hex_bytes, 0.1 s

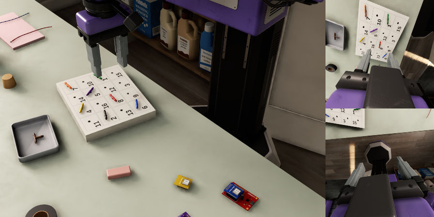R -91 362 936, 0 100 0, -74 0 68, 94. L -114 467 686, 0 100 0, 82 0 57, 50. Camera 579, 0 65 76, 100 1 0

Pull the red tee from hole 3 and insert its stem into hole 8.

done
